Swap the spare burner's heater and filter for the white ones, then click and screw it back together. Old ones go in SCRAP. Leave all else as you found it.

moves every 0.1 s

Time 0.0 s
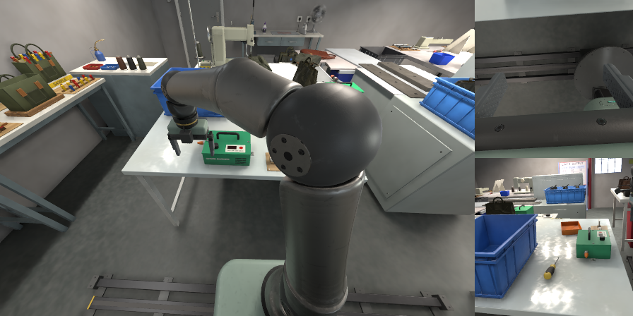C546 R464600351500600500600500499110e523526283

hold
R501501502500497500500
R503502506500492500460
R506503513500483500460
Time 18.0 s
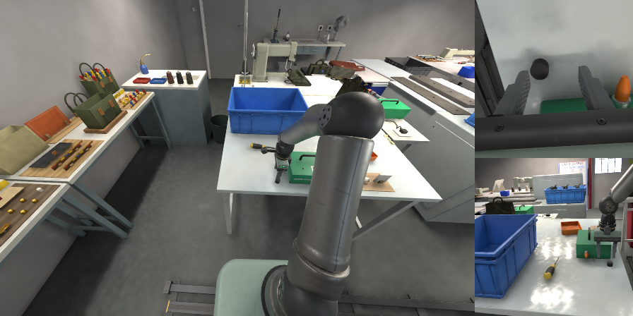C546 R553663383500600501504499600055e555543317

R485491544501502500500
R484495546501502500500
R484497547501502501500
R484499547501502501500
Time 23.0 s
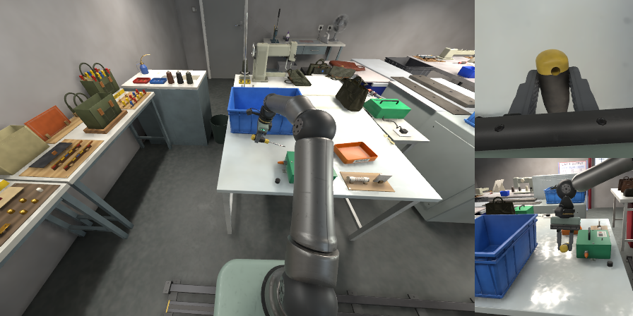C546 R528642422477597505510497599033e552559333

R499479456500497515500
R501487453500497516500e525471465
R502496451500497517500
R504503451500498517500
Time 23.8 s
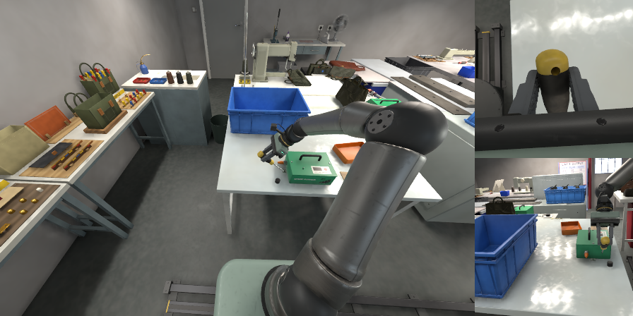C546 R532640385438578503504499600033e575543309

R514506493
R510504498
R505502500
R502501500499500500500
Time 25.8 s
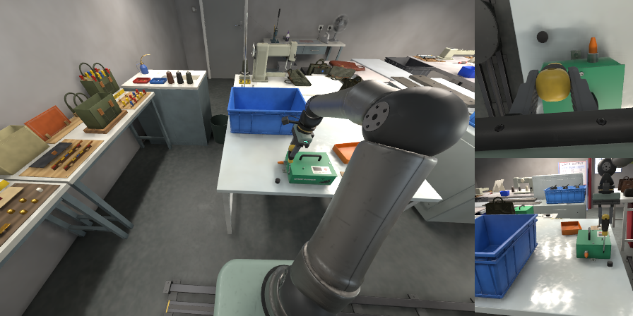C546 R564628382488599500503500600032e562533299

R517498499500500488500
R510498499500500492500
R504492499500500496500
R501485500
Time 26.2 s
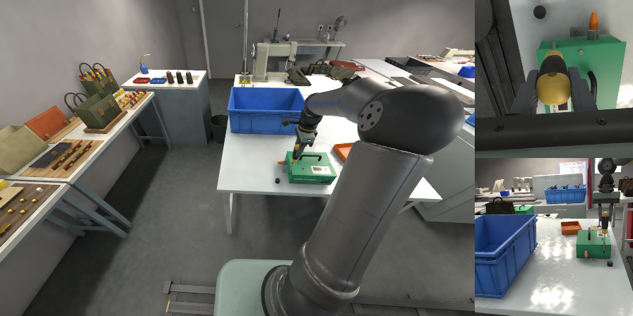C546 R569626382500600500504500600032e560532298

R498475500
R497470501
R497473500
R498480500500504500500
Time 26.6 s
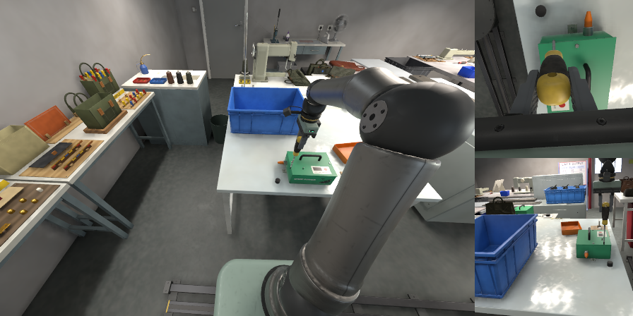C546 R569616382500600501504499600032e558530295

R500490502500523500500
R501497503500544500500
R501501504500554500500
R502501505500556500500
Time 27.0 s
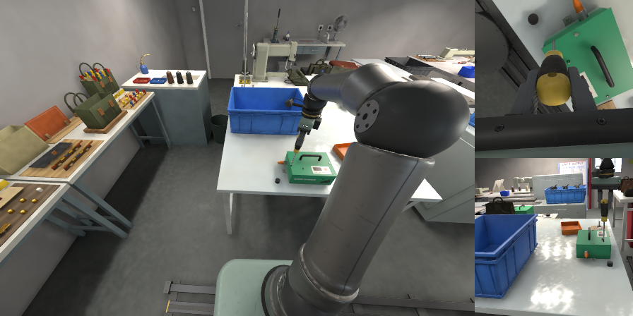C546 R569612383501600500556499583031e556530296

R503501507500556500500
R504500509500556500500
R505501510500556500500
R505500510500555500500
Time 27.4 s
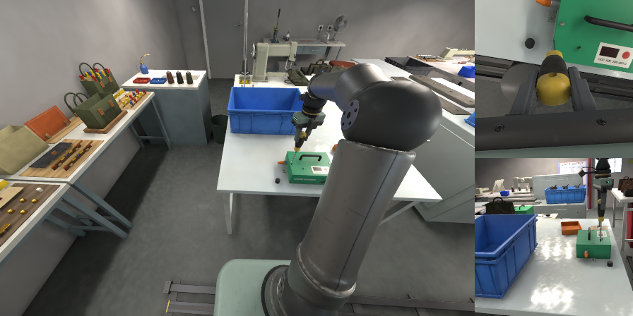C546 R570612387500600500599500513031e553532300

R504500510500555500500
R504501510501556500500
R504501509501556500500
R504500509500555500500
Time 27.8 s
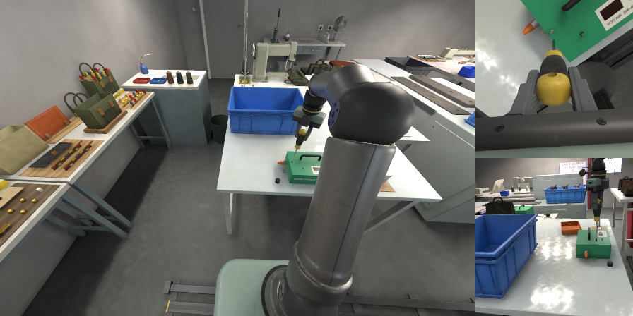C546 R572613391500600500575500434031e551534305

R503500508500555500500
R503501506500556500500
R502500504500556500500
R501500503500551500500
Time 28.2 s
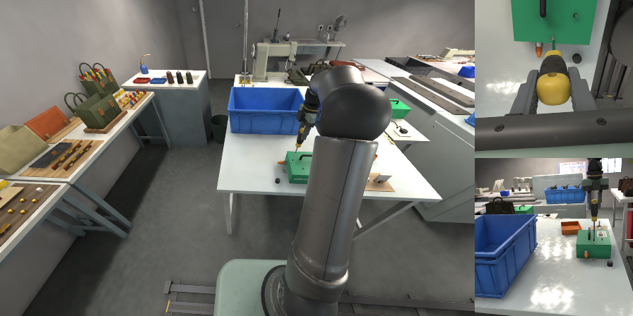C546 R573613393500600500511500401031e548536309

R501500502501532500500
R501500501
R500500500500502500500
hold
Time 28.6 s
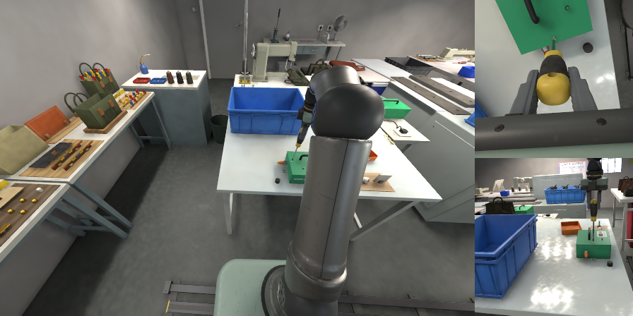C546 R573613394500600500472500404031e546536310

R500500500
R500500500500500500490
R499503500500500499490
R498507500500500499490
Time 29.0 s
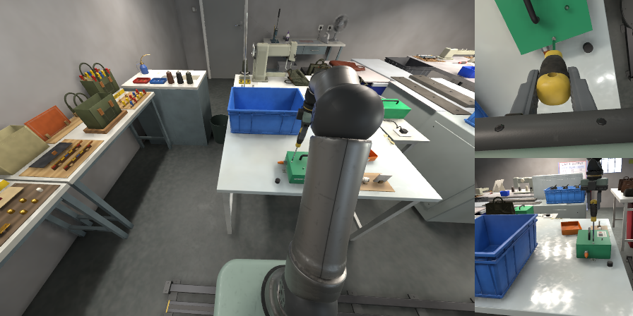C546 R573613394500600500472500404031e546536310

R499507500
R500506499
R500504500
R499504500500496500500
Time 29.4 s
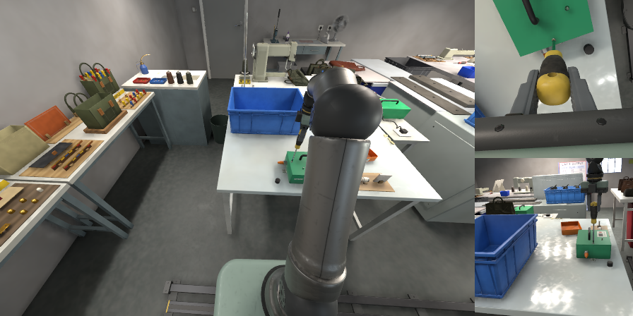C546 R573616394501600500472501404031e546536310

R500504500499479500500
R500504500499460501500
R500504500499452501500
R500503499500451500500
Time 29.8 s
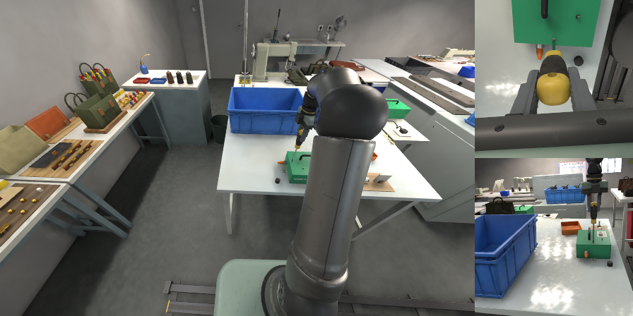C546 R573616394501600500521500402031e548536310

R500503499500450500500
R501503500500450501500
R501503500499450501500
R500503500500450500500
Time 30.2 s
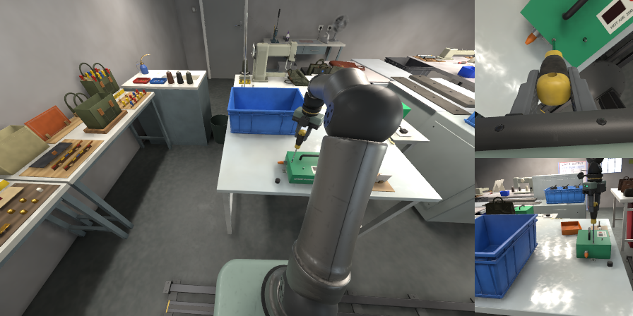C546 R573616394500600501582500443031e552536308

R500503500500450500500
R500503500500453500500
R500503500500470500500
hold
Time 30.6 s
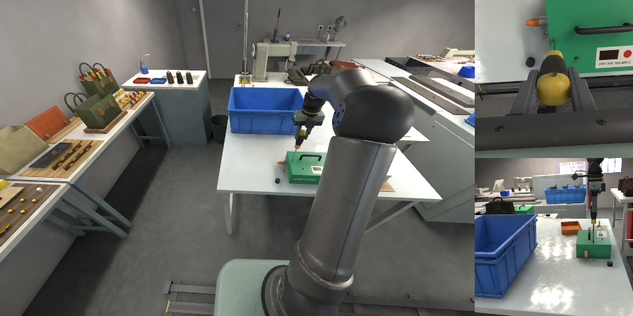C546 R573616394501600501600499501031e555536307

hold
hold
R500503500500475501500
R501503500500450501500
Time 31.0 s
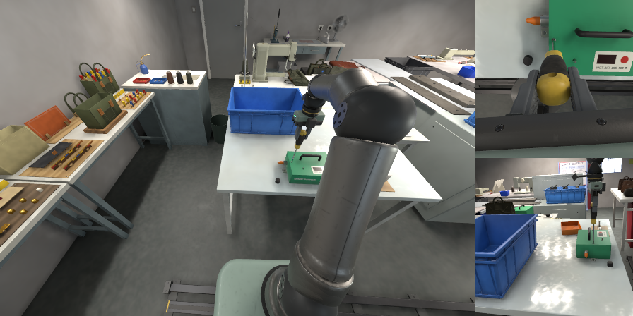C546 R574616394500600501599499517031e556536307

R500503501500441501500
R500503501500440500500
R500503501500440500500
R500503501500441501500e516504499
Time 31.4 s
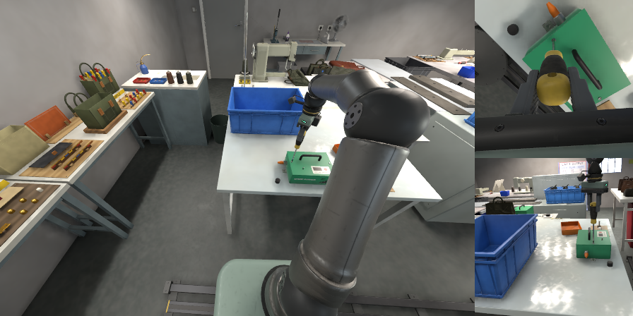C546 R574616394500600501549500587031e561537307

R500503501500440500500
R500503500500440501500
R500503500500440501500
R499503500500445501500
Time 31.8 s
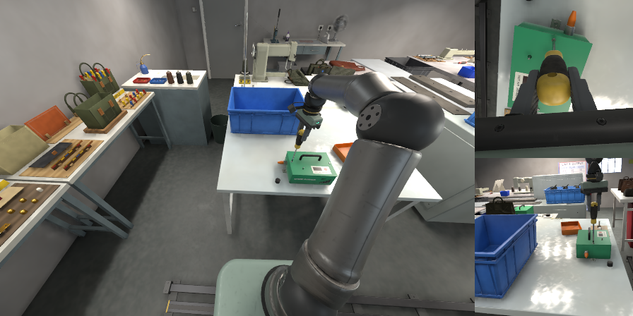C546 R574616394500600500462500592031e567538306

R499503500500465500500
hold
R500503500500498501500
hold
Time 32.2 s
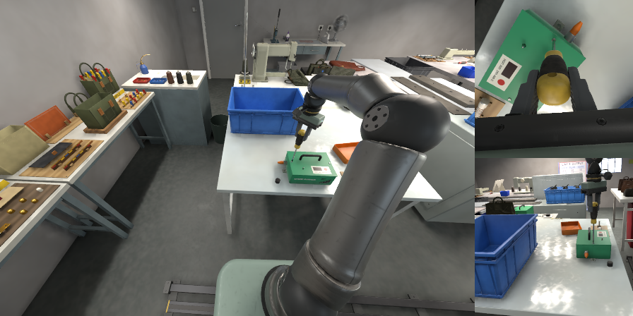C546 R574616394500600500436500577031e569539306

hold
R499501500
R499498501500504500500
R500498500500524500500
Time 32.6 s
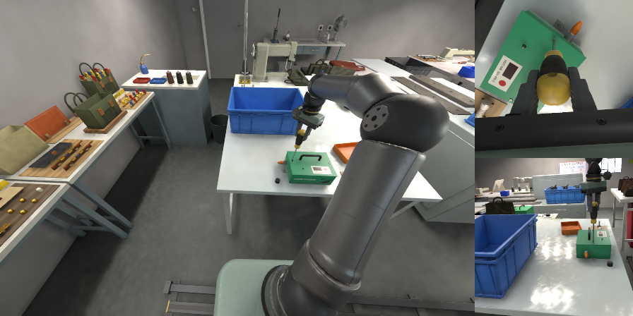C546 R573615394500600499441500581031e568538306

R500498500500547501500
R500499500500557500500
R500500500500558500500
R500500499500559500500
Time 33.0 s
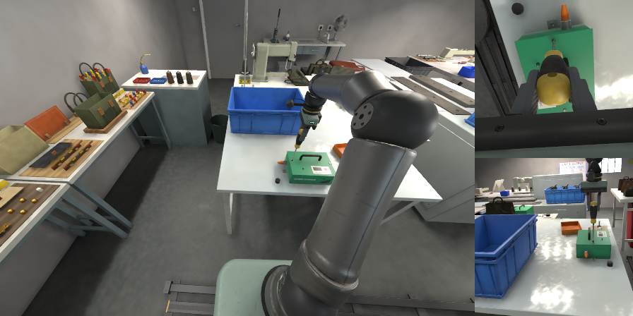C546 R574615394499600500522500598031e564537306

R500500499500559500500
R500499499500559500500
R500499499500559500500
R500500500500558500500
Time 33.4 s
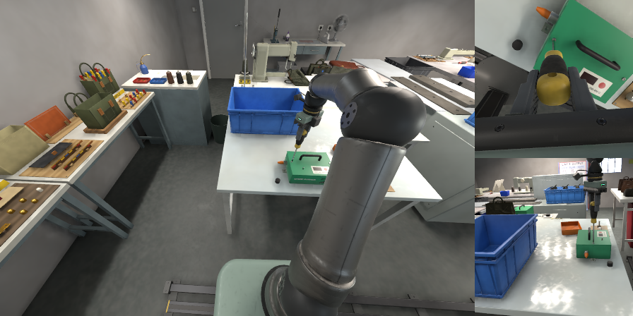C546 R574615394500600501590500543031e558536307

R499500500500559500500
R499500499500559500500
R499499499500559500500
R500500500500559500500
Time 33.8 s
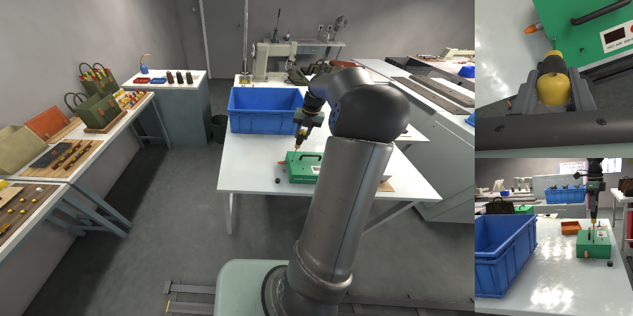C546 R573615394500600501594500467031e553535307

R500500500500559500500
R499500501500558500500
R499500501500559500500
R500500500500559500500
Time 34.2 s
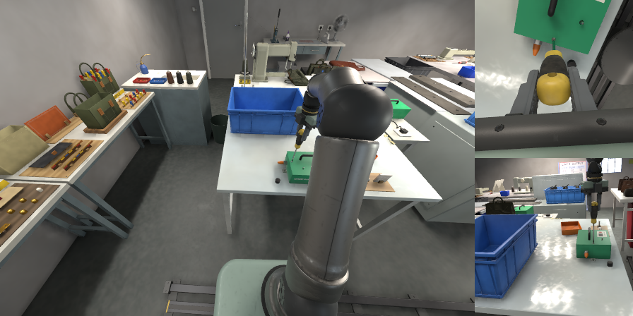C546 R573615394501600500523500403031e549536309

R500500500500559500500
R500500501500559500500e494501504
R499500501500559500500
R500500500500559500500
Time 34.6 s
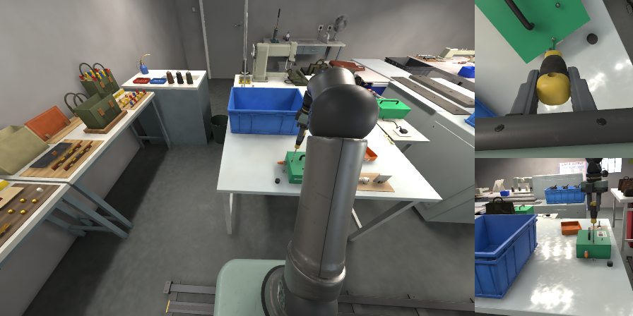C546 R573615394501600500438500422031e545537311

R500500500500555500500
R500502501500534500500
R500504500500508500500
R499504500500478500500
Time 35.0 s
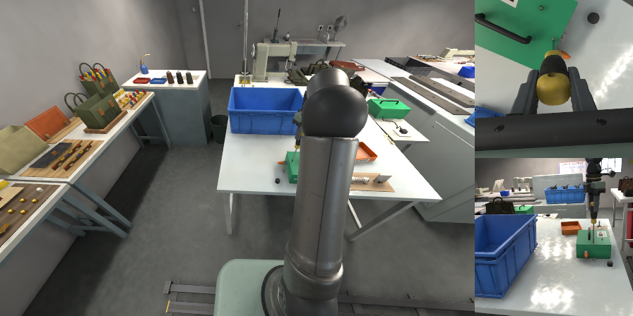C546 R573616394501600500415501448031e542537312

R499504499500455501500
R500503499500445501500
R500503499500443501500
R500503500499443501500
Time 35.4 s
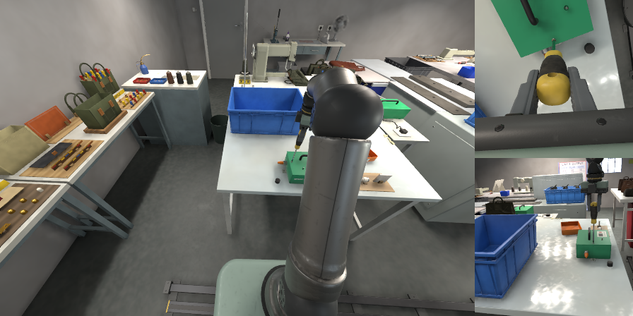C546 R573616394501600500469501405031e546536310

R500503500499443500500
R500503499500442501500
R500503499500442501500
R500503500499443500500
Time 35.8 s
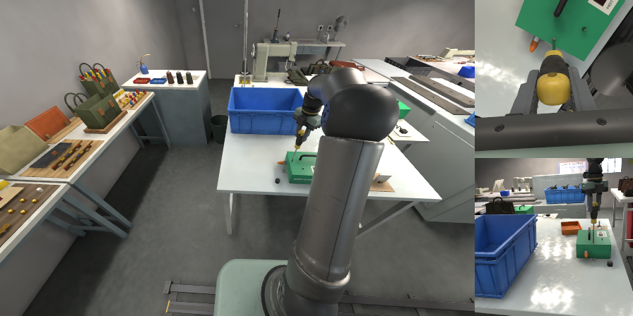C546 R573616394501600501560500420031e550536308

R500503500499443500500
R501503500500443501500
R501503500500443501500
R500503500500443500500
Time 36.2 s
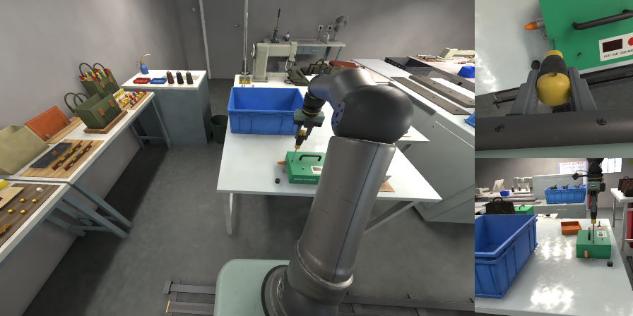C546 R573616394500600501600500493031e555536307

R500503500500442500500
R501503500500442500500
R501503501499443500500
R501503501499443500500
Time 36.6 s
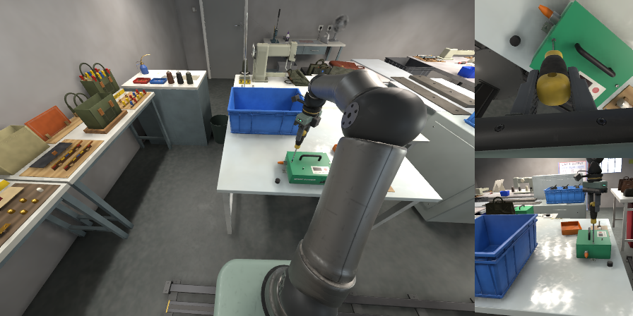C546 R574616394500600500571500571031e559536307

R500503501500442501500
R500503500500443501500
R500503501500443500500
R500503501500443500500
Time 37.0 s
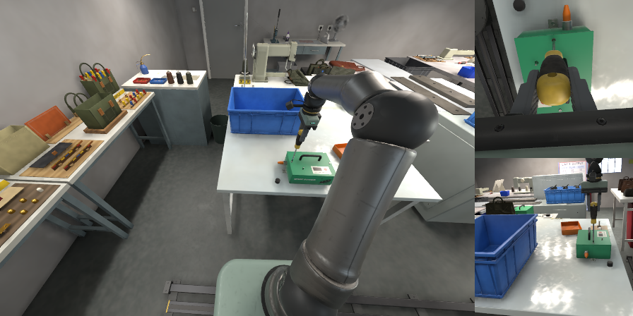C546 R574616394500600500493500600031e564537307

R500503501500443501500e517505499
R500503500500442501500
R499503500500446501500
R499503500500467501500
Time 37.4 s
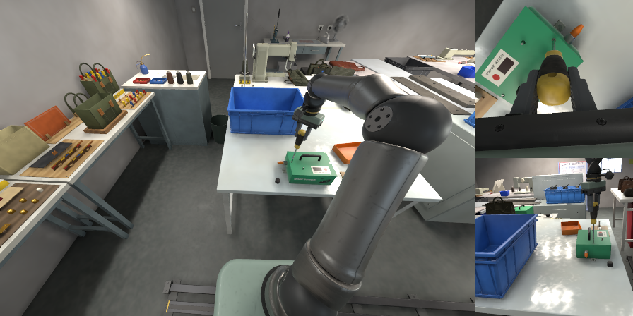C546 R573616394500600499425501566031e570539306

R500503500500488501500
hold
hold
R499500500
R500498500500503500500
